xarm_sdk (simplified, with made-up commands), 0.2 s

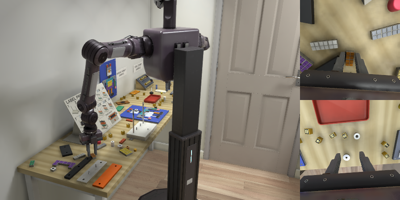R 473 -378 112, 0 0 -100, 51 -86 0, 47. L 71 506 21, 0 0 -100, -12 -99 0, 25. Base. Camera -1095 1026 766, 74 -58 -34, -61 -79 1
right.set_servo_cartesian([472.8, -377.7, 112.3, 180.0, -0.1, 30.6])
right.set_gripper_position(364)
left.set_servo_cartesian([71.2, 505.7, 20.5, 180.0, -0.1, -6.8])
left.set_gripper_position(197)
base.move(0.0, 0.0, 0.0)

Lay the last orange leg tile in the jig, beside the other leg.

right.set_servo_cartesian([472.8, -378.0, 112.0, 180.0, 0.0, 30.6])
left.set_servo_cartesian([70.8, 505.2, 19.4, 180.2, 0.2, -6.7])
base.move(0.1, -0.1, 0.0)
